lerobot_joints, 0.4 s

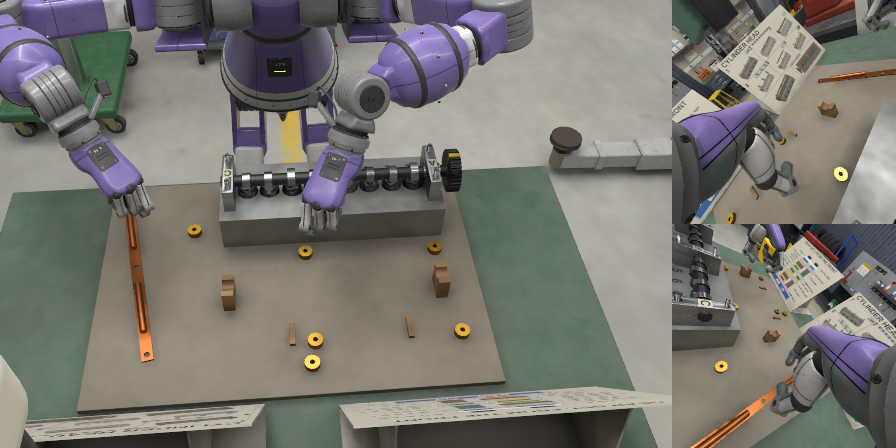R joints 136 77 -102 114 102 -58 -10, 471 -261 152, 0 0 -100, 71 70 0, 17, tips 17 24 106, 17 69 108, 6 43 74, -10 40 66. L joints 139 40 -107 109 81 -53 44, 532 55 158, 0 0 -100, -85 52 0, 22, tips 16 -20 107, 17 -70 108, 7 -44 75, -9 -41 65. Torso joints 429. Base. Camera 1259 4 1001, -65 7 -76, 9 100 1
{"right_j1.pos": 135.7, "right_j2.pos": 77.3, "right_j3.pos": -101.8, "right_j4.pos": 113.7, "right_j5.pos": 102.5, "right_j6.pos": -58.2, "right_j7.pos": -9.6, "right_grip.pos": 18, "right_thumb_x.pos": 16.7, "right_thumb_y.pos": 24.1, "right_thumb_z.pos": 106.2, "right_index_x.pos": 16.9, "right_index_y.pos": 69.3, "right_index_z.pos": 107.6, "right_middle_x.pos": 6.2, "right_middle_y.pos": 43.5, "right_middle_z.pos": 74.2, "right_ring_x.pos": -9.8, "right_ring_y.pos": 40.0, "right_ring_z.pos": 65.7, "left_j1.pos": 138.7, "left_j2.pos": 40.0, "left_j3.pos": -107.1, "left_j4.pos": 109.1, "left_j5.pos": 80.7, "left_j6.pos": -53.1, "left_j7.pos": 43.8, "left_grip.pos": 23, "left_thumb_x.pos": 16.4, "left_thumb_y.pos": -19.9, "left_thumb_z.pos": 107.2, "left_index_x.pos": 17.1, "left_index_y.pos": -70.0, "left_index_z.pos": 107.9, "left_middle_x.pos": 6.6, "left_middle_y.pos": -43.7, "left_middle_z.pos": 74.7, "left_ring_x.pos": -9.5, "left_ring_y.pos": -40.6, "left_ring_z.pos": 65.5, "t1.pos": 428.7, "forward.pos": 0.0, "left.pos": 0.0, "turn_left.pos": 0.0}

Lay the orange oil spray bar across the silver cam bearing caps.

{"right_j1.pos": 130.6, "right_j2.pos": 80.0, "right_j3.pos": -103.2, "right_j4.pos": 111.4, "right_j5.pos": 113.0, "right_j6.pos": -58.5, "right_j7.pos": -35.5, "right_grip.pos": 18, "right_thumb_x.pos": 16.5, "right_thumb_y.pos": 23.2, "right_thumb_z.pos": 106.1, "right_index_x.pos": 16.7, "right_index_y.pos": 67.6, "right_index_z.pos": 107.7, "right_middle_x.pos": 6.2, "right_middle_y.pos": 43.5, "right_middle_z.pos": 74.1, "right_ring_x.pos": -9.9, "right_ring_y.pos": 40.7, "right_ring_z.pos": 65.2, "left_j1.pos": 132.0, "left_j2.pos": 25.6, "left_j3.pos": -105.8, "left_j4.pos": 100.1, "left_j5.pos": 78.7, "left_j6.pos": -48.6, "left_j7.pos": 42.4, "left_grip.pos": 19, "left_thumb_x.pos": 16.4, "left_thumb_y.pos": -22.8, "left_thumb_z.pos": 106.2, "left_index_x.pos": 17.0, "left_index_y.pos": -67.8, "left_index_z.pos": 107.5, "left_middle_x.pos": 6.6, "left_middle_y.pos": -43.7, "left_middle_z.pos": 74.6, "left_ring_x.pos": -9.6, "left_ring_y.pos": -40.8, "left_ring_z.pos": 65.4, "t1.pos": 431.6, "forward.pos": -0.1, "left.pos": 0.1, "turn_left.pos": 0.0}
